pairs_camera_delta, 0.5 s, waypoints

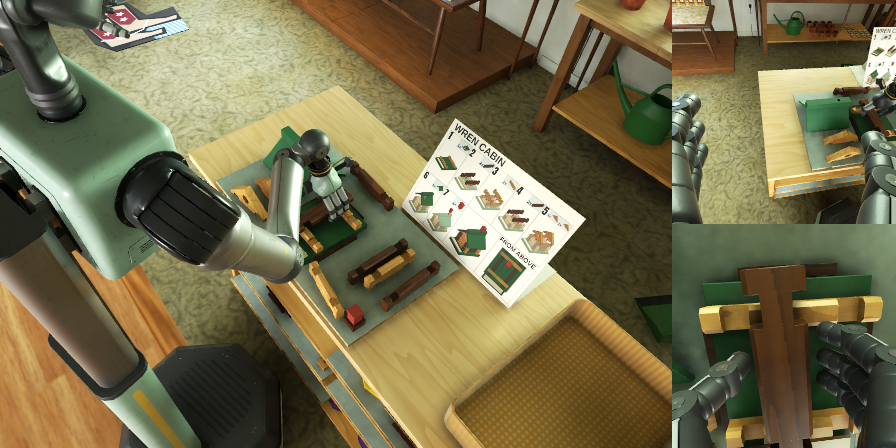R -19 -53 1441, 14 60 79, 61 57 -54, 54, tips 0 -37 145, 23 35 147, 0 35 147, -23 35 147. L -518 -489 1220, 77 2 63, 43 72 -54, 126, tips 0 76 145, 23 -74 147, 0 -74 147, -23 -74 147. Base. Camera 1181, 2 -61 -79

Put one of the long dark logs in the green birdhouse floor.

R: position x=+0 y=+0 z=+0 rotation rx=+0.3 ry=+0.0 rz=+0.0 grip=-28 thumb thumb_x=+0 thumb_y=+13 thumb_z=-2 index index_x=+0 index_y=-11 index_z=-1 middle middle_x=+0 middle_y=-10 middle_z=-1 ring ring_x=+0 ring_y=-9 ring_z=-1 | L: position x=+0 y=+0 z=+0 rotation rx=+0.1 ry=-0.1 rz=+0.0 | base forward=+0 left=+0 turn_left=+0.0
